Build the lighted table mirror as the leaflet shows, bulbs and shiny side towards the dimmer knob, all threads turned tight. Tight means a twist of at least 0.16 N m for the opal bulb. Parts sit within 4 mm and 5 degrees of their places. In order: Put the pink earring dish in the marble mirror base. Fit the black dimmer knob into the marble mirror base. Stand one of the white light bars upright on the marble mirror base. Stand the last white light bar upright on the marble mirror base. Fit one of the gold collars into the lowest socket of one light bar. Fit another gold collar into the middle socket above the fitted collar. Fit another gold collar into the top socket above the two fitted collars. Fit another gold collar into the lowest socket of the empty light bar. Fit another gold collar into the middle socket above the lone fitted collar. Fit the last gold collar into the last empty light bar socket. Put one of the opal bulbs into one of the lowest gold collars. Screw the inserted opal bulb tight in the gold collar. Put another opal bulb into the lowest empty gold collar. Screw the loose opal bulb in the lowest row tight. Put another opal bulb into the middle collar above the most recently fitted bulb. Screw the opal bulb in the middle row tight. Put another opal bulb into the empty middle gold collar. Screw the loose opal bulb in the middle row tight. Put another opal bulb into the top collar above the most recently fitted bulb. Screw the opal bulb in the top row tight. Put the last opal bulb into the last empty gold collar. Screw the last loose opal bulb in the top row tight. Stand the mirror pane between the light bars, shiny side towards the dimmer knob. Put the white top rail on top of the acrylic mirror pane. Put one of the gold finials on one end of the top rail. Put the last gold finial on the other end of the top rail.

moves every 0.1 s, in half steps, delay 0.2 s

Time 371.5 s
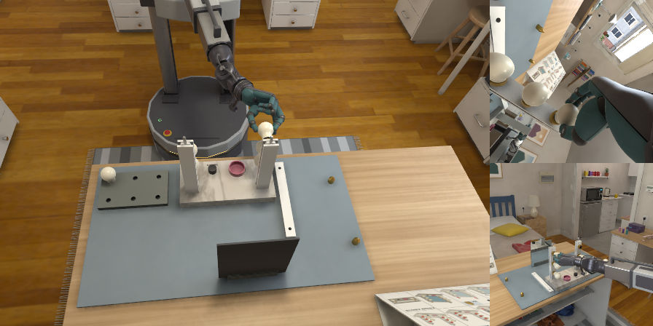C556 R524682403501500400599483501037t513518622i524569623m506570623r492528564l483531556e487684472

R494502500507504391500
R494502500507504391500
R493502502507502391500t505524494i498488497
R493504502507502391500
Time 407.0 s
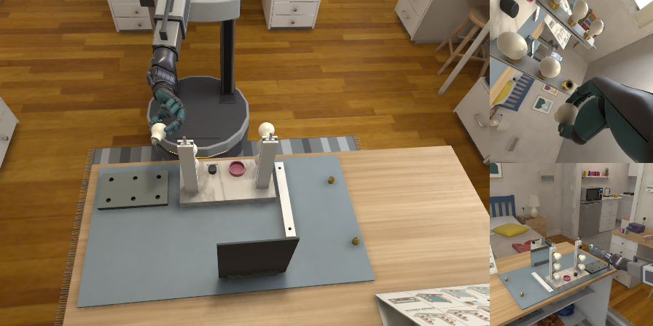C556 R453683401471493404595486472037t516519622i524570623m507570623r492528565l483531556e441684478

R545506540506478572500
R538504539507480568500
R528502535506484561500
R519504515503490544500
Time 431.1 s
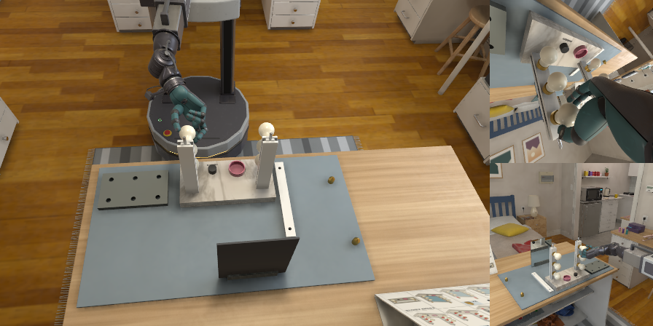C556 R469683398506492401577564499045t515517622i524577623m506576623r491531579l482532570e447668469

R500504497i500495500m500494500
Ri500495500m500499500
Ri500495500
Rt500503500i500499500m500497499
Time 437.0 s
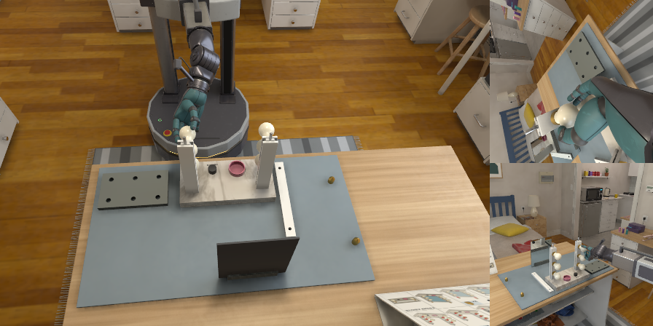C556 R468683399518498402443581488052t514514622i524581623m507581623r492532578l482532570e472666472

R476488537494492530500
R474476516489484553500
R477464498483478570500
R487458485484474578500
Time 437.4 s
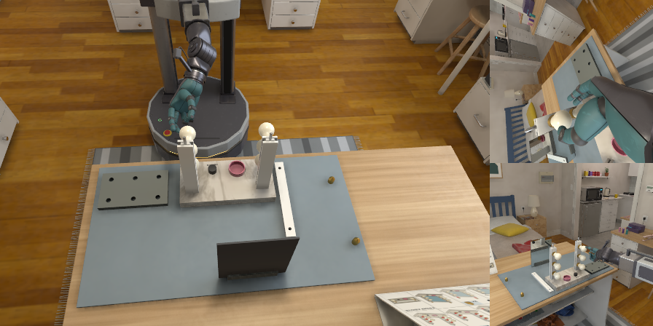C556 R463679407525498403428566480053t514514622i524582623m507582623r492532578l482532570e469667481

R495456476482472583500
R508454469482470583500
R520452461482466583500
R531450453485460582500
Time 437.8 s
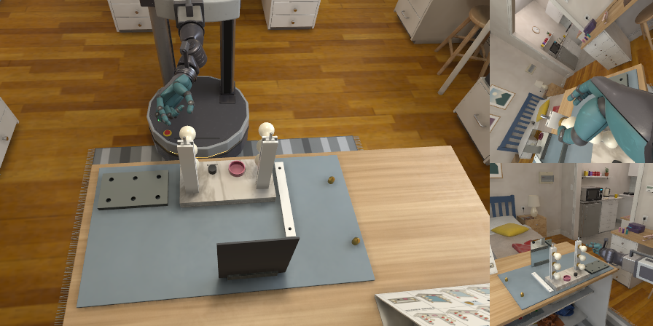C556 R463670403544507410410511457053t515514622i524582623m507582623r492532578l482532570e463668480

R541452448491458582500
R542462447496458582500
R543472449504460581500
R537482450512462580500
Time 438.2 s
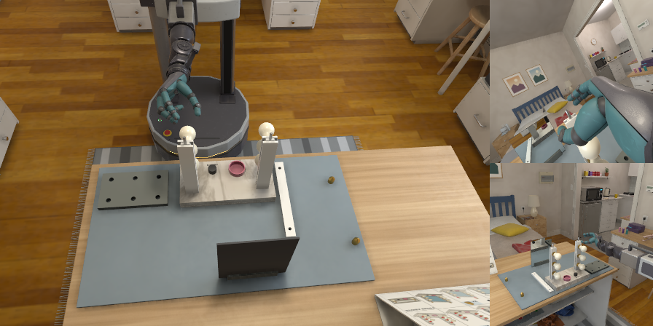C556 R472661394557533425438458434053t515514622i524582623m507582623r492532578l482532570e457662470

R528496450520466574500
R520504453526472563500
R513508460530480550500
R509508470525486535500
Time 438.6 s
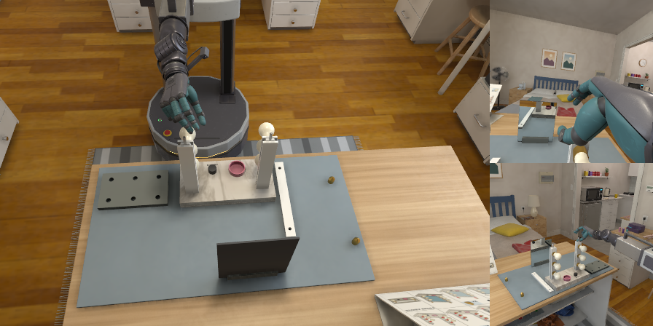C556 R479660385544571445484446417053t515514622i524582623m507582622r492532578l482532570e456648454

R505506477518492522500
R503504489509496511500
hold
hold
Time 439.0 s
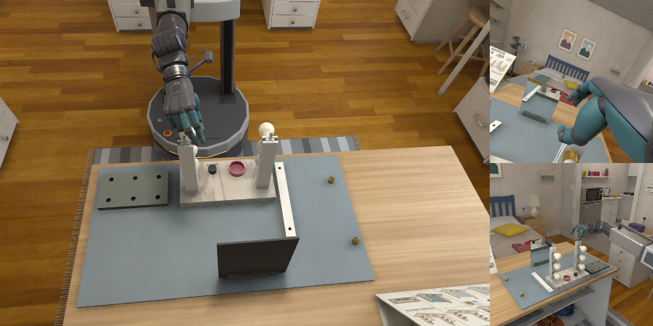C556 R480662381533585459500457410053t515514622i524582623m507582623r492532578l482532570e458640445

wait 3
B502501500
B510506500
B521513500
R503508491 B531519501
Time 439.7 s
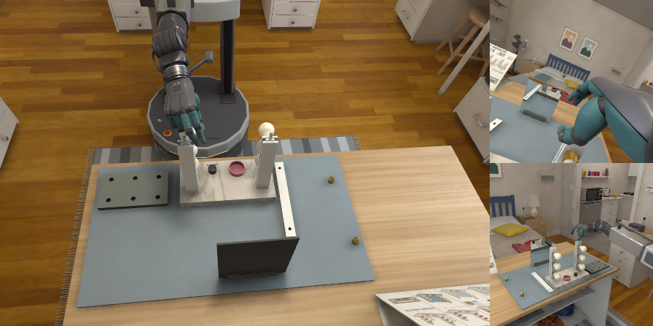C556 R480661381533585459500456410053t515514622i524582623m507582623r492532578l482532570e459640444

B539524501
B546528501
B551531501
B554533501
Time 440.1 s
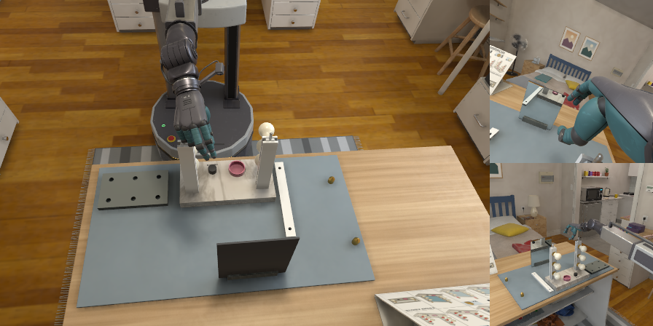C556 R490662366533585459500457410053t515514622i524582623m507582623r492532578l482532570e470640427

B554533500
B552531500
B548529501
B542526501
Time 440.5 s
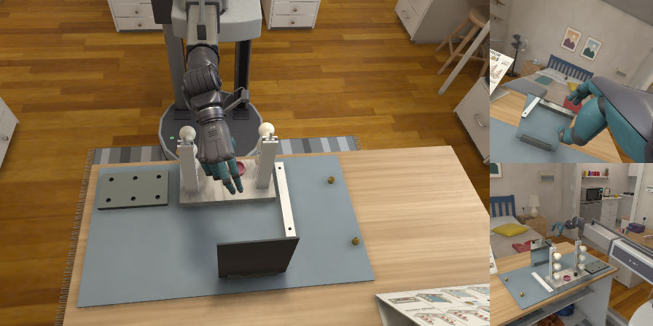C556 R506662343533585459500457410053t515514622i524582623m507582623r492532578l482532570e485640405

B534521500
B525515500
B514508500
hold
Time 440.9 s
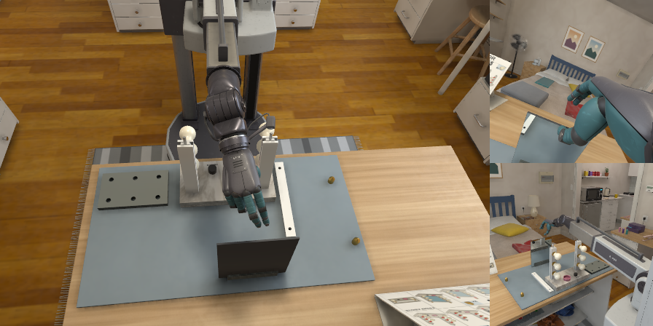C556 R517662327533585459500457410053t515514622i524582623m507582622r492532578l482532570e495640391

hold
hold
hold
R502516483513496512500i500498500m500499500
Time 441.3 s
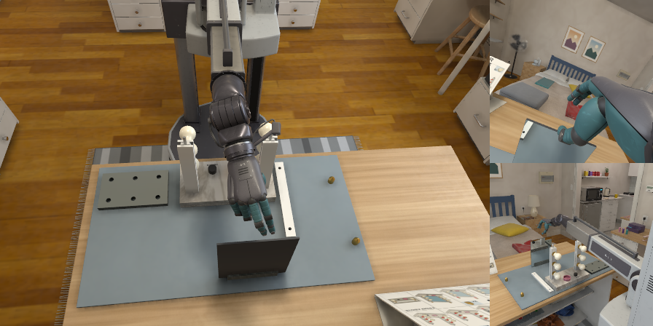C556 R518661325533585459500456410053t515514622i524582623m507582623r492532578l482532570e496640390

R505524474526494522500t500503500i500494500m500496500
R503524467533496529500t500507500i500491500m500492500
R499520466536496532500t500510500i500494500m500490500
R494514472538498530500i500495500m500496500
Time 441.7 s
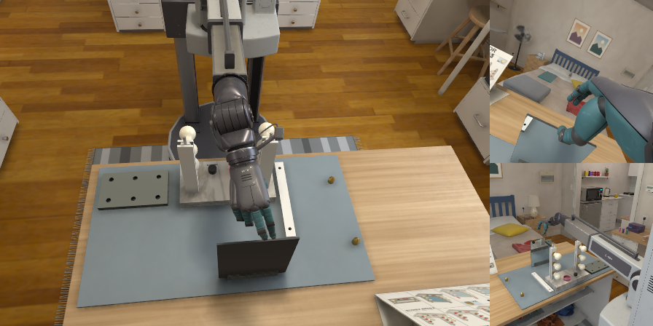C556 R519665322524593471507468405049t515515622i524578623m507579623r492532578l482532570e500635380

R492510479535502527500t500501500i500499500m500499500
R494518489525502521500t501501499i499496499m500497499r500499499l501500500
R496532493516502512500t500498500i500499500m500499500r499500500
R496536496t500502500i500499500m500498500l500500501
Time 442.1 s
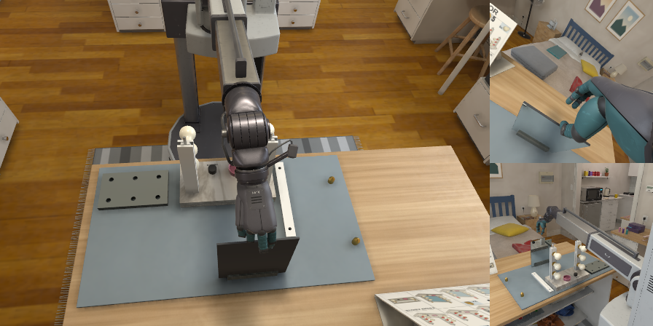C556 R517668318504600496511496401035t515522622i524572623m507573623r492532578l482532570e506629365

R497530497t501509499i500497500m499497500r500500499l500500499
R499520499t500500501i500501500m500500501r501500500l500500501
Rt500501500i500501500m500500501r501500500
Rt500497501r500500501
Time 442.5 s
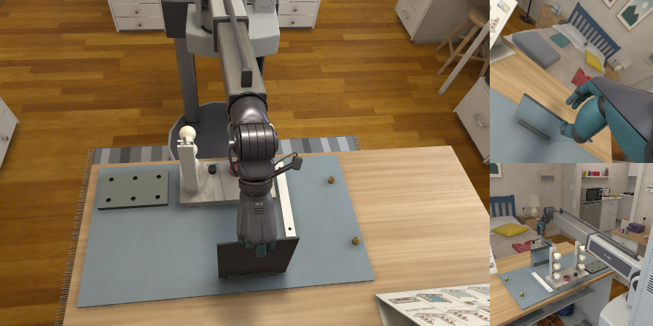C556 R517674318500600501510501401028t515527621i524569623m506570622r491531578l481532570e507633364

Rr499500500
R499506499t500501500m500497499
R496524502496500499500t500505500i500497500m500494499
R494542506492500500500m500494500
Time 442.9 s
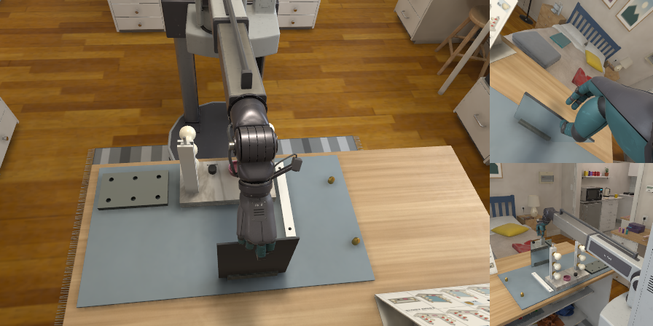C556 R517674318500600501511501401031t515525622i524571623m506570623r491531578l481532571e507633364

R496550504t500504500i500497500
R497548500t500504500i500497500m500496500
R497530497t500504500i500497500m500495500
R497512497499500499500t500504500i500497500m500495500
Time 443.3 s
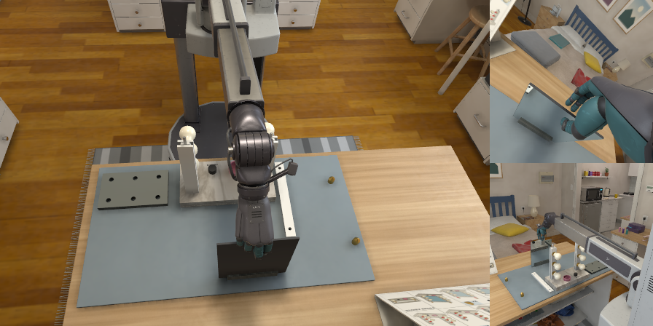C556 R516683319500600497511497401021t515530622i524568623m506564623r491531578l481532571e506642367

R499504499t500504500i500497500m500495500
Rt500504500i500497500m500495500
Rt499504500i500497500m500495500
Rt499504500i500496500m500495500
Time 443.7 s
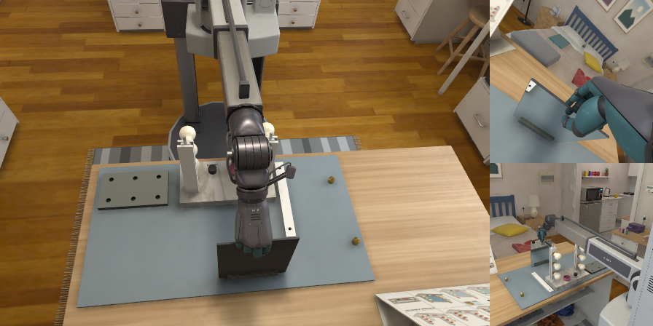C556 R516685319501600496511496401011t516535622i524564623m506557623r491531578l481532571e506643368

Rt500504500m500496500
Rt500499500i500496499m500499500
Ri500496499m500500499
hold
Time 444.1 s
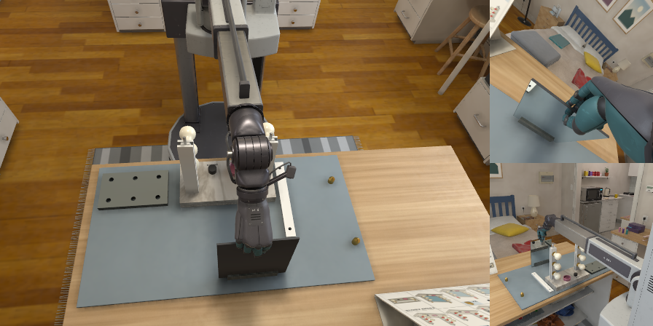C556 R516684319501600496511496401005t515536622i524559622m507554624r491531578l481532571e506643368

Ri500501500
hold
hold
hold
Ri500503501
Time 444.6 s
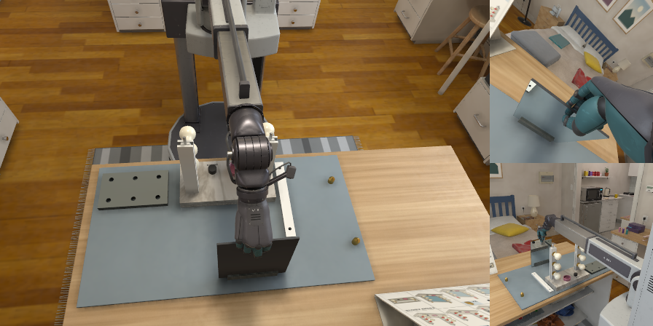C556 R516685319501600496511496401007t515535622i524560622m507554623r491531578l481532571e506643368

Rt501506498m500498499r500500499l501500499
Rt501510497i499500500m499496498r500499496l502500497
Rt501513495i499497499m499494497l502499496
Rt501511496m499493497r500499496l502499496
Rm500492497r500499496l502499496
Rt501509497i500499500r500499496l502500496
Rm499492496r500499496l501500496
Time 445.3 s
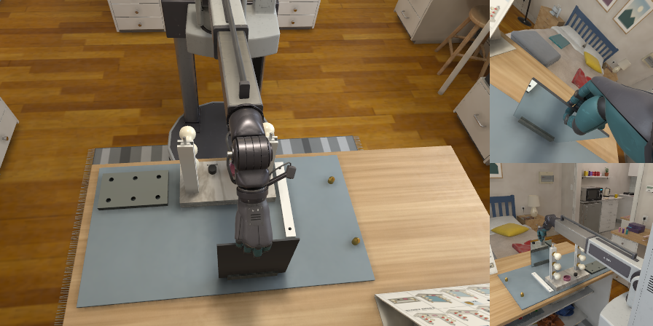C556 R516685319501600496511496401002t515539621i523558622m506555623r491530575l483531566e506643368

Rm499492496r500499496l501500496
Ri500499500m499491496r500499496l501500496
Rr500499496
Rt501510496r500499496l500500498
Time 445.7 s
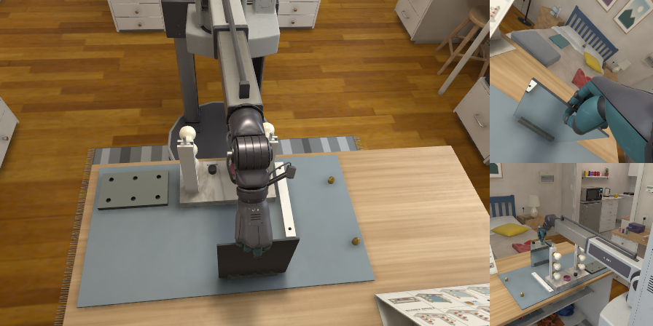C556 R516685319501600496511496401002t515539621i523557622m507554623r492529570l483530560e506643368

Rt501511496i500499500m499490496r500500496l500500498
hold
R499500499
R500494497r500500497
R500484497
R499470499
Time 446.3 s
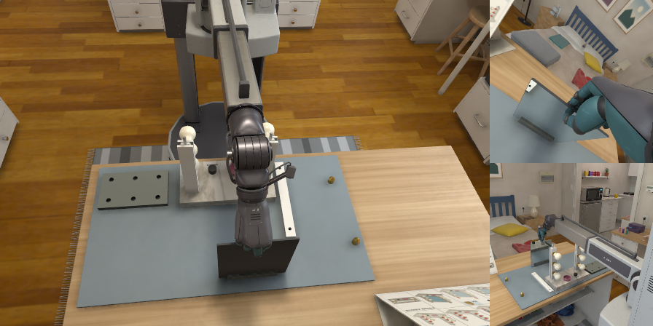C556 R516684319501600496511496401001t515539622i523556622m508554624r492529566l483530557e506642368

R497458500
R496442502
R494430506503500500500
R492422514
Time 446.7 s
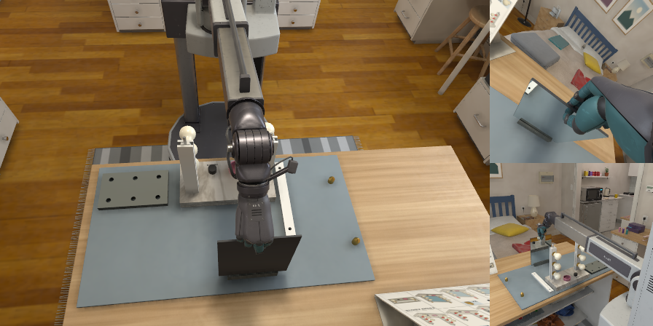C556 R516677319501600496511496401001t516539622i523556622m508554624r492528565l483530556e506634368

R488418524503500500500t499510496i500497499
R483416539503500500500
R479416551504500501500
R476418563
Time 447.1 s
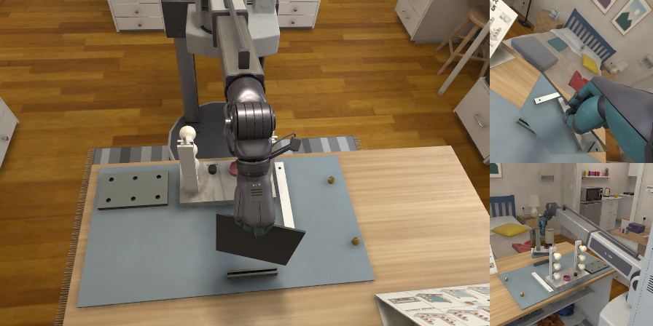C556 R514659324500600498511498401001t517539622i523558622m507552623r492528565l483530556e504618372

R473420569503500500500
R474422574503500500500
R472424579
R471424580
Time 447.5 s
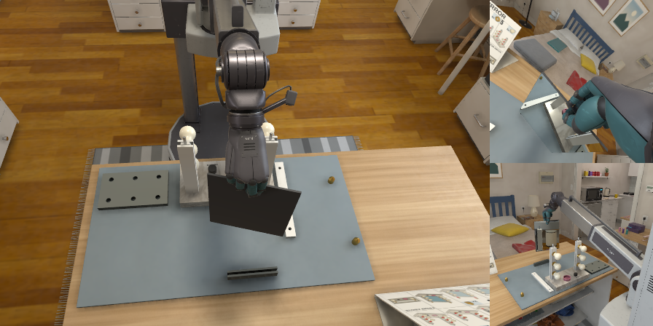C556 R509641339500600499510499401001t517539622i523558622m507552623r492528565l483530556e499602386

R471426580
R474428580
R475430581t498510496
R478434578
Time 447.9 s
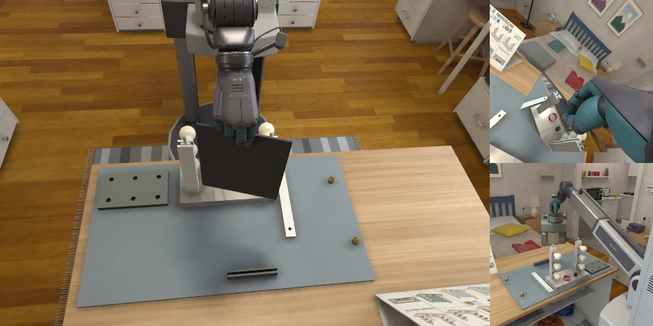C556 R503624357500600499510499401001t517539622i523558622m507552623r492528565l483530556e494588402

R478440573
R482454563
R486468553
R490486540
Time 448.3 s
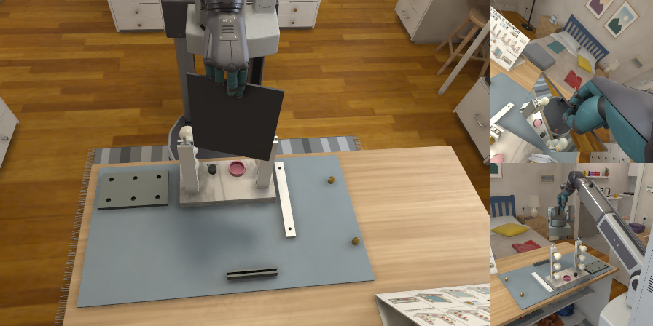C556 R499610374500600499510499401001t516539622i523558622m507552623r492528565l483530556e491577417

R491502527
R495514514
R497518506
R497520500
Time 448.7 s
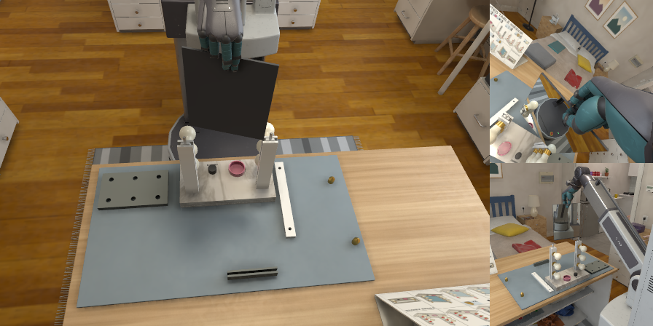C556 R497608383500600500510500401001t516539622i523558622m507552623r492528565l483530556e489577423

R497518497t497509496
R497514497
R500510497
R500506497
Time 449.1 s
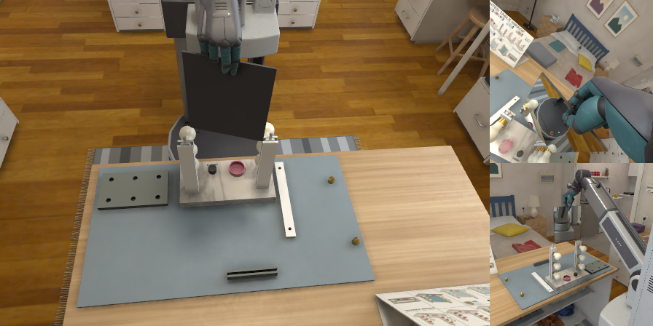C556 R497611383500600500510500401001t516539622i523558622m507552623r492528565l483530556e489580424

R497504497
R497502497
hold
hold
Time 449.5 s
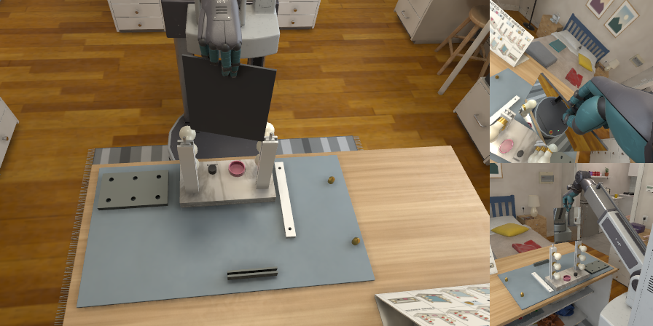C556 R497613383500600500510500401001t516539622i523557622m507552623r492528565l483530556e489581424

hold
R498502496500498500500
hold
R499502499500498500500
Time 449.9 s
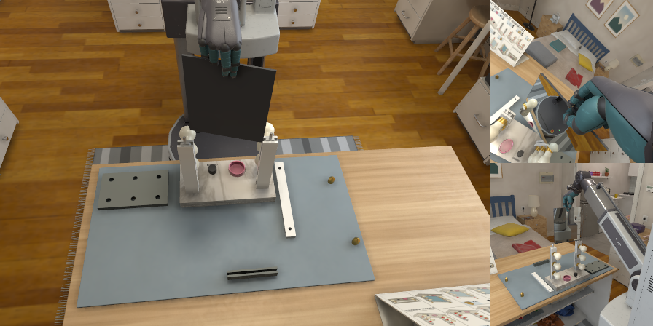C556 R497613383500600500511500401001t516539622i523557622m507552623r492528565l483530556e489581424

R499502499500498500500
R498502496500494500500
R500502494501492501500
R500502494501492501500
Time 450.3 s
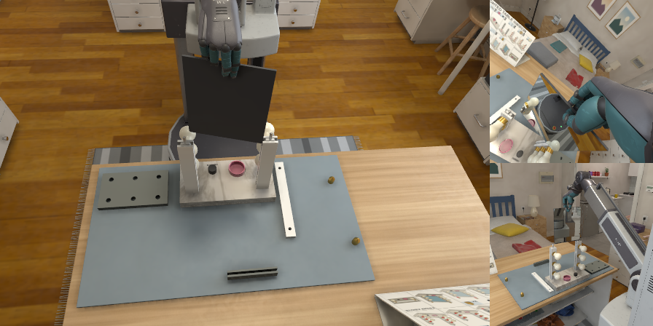C556 R497613383500600500513500401001t516539622i523557622m507552623r492528565l483530556e489581424

R501504496500490500500
R501504496500488500500
R500504494500488500500t498510497i500498500m498491495
R500504494500490500500
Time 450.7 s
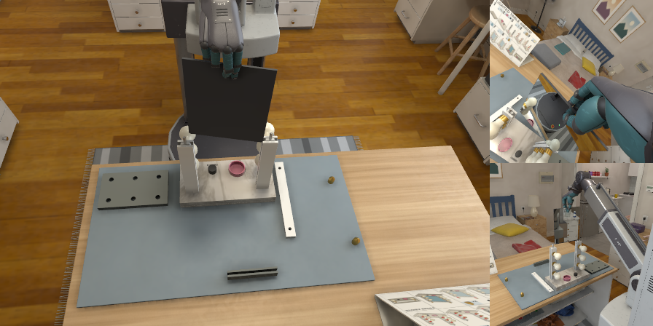C556 R497613383499600500520500402001t516539622i523557622m507552623r492528565l483530556e488581423

R501504496500490500500
R501504496501488499500
R498506496501488499500
R498504496500490500500
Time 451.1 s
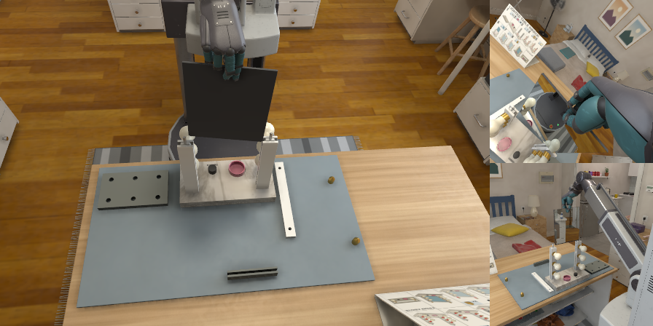C556 R498614382499600500528500404001t515538622i524558622m506552623r492528565l483530556e486582422

R501504496500492500500
R501502496500494500500
R498502496
R497502497500498500500
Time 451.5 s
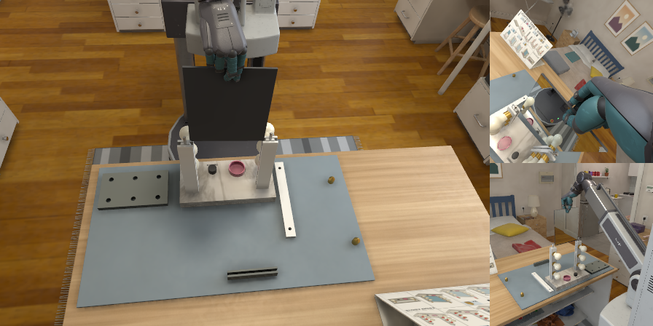C556 R498615382499600500535500406001t515538622i524557622m506552623r492528565l483530556e485582421

hold
hold
R500502497m499493496
R501502499
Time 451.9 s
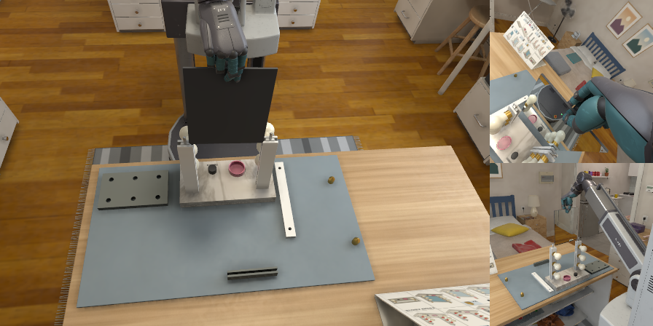C556 R498615382499600500536500407001t515538622i524557622m506552623r492528565l483530556e485583421

R501502501500498500500
R500502503500496500500
R500502503
R500502500
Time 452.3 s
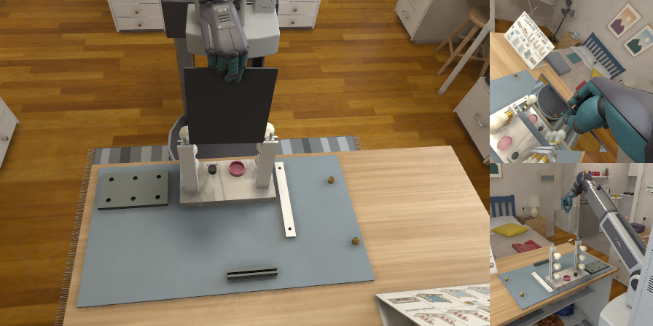C556 R498615383499600500537500407001t515538622i524557622m505552622r492528565l483530556e485583421

hold
R500504497
hold
hold
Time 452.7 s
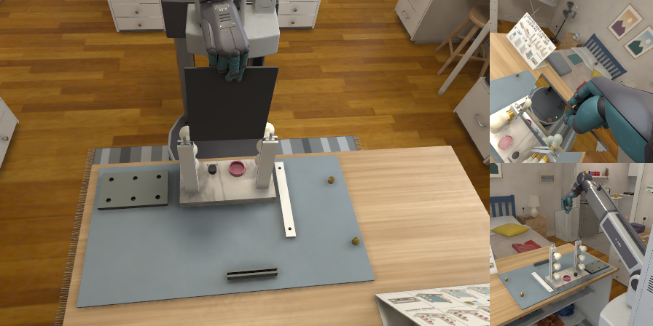C556 R499615383499600500538500407001t515538622i524557622m505552622r492528565l483530556e485583422

R497502497
R497504497
hold
R498504496
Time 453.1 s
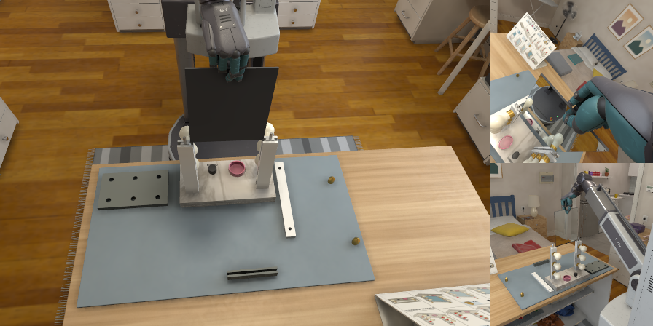C556 R499616383499600500538500407001t515538622i524557622m505552622r492528565l483530556e485584422

hold
R499504499i499497499
hold
hold
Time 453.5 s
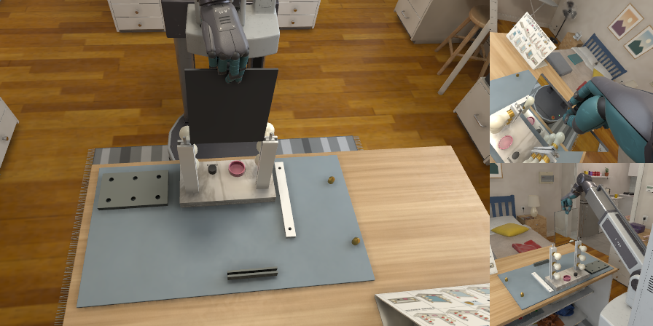C556 R499616383499600500538500407001t515538622i524557622m505552622r492528565l483530556e485584422

R498502496
R498504496
hold
R499504499
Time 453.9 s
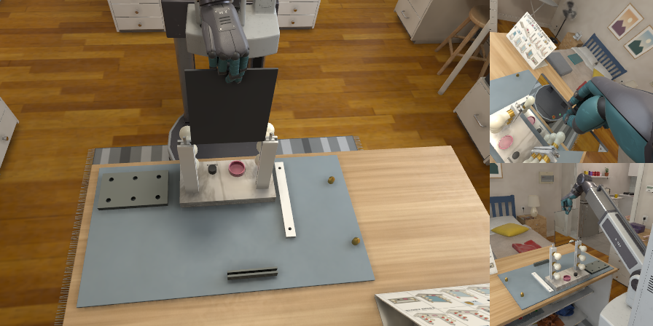C556 R499617383499600500538500407001t515538622i523557622m505552622r492528565l483530556e485585422

hold
Rt499511495m500494497
R498502496
R498504496
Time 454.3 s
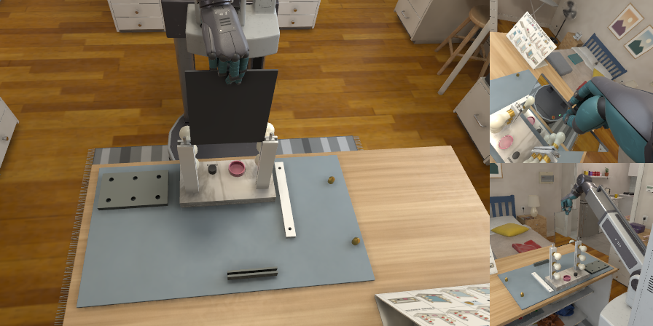C556 R499617383499600500538500407001t515538622i523557622m505552622r492528565l483530556e485585422

R497504497
R499504499
R499506499
hold
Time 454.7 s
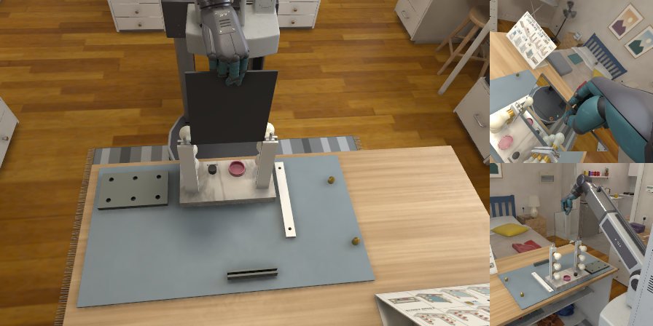C556 R499618383499600500538500407001t515539622i523557622m505552622r492528565l483530556e485585422

hold
R498502496
hold
hold
R494516497501500499500
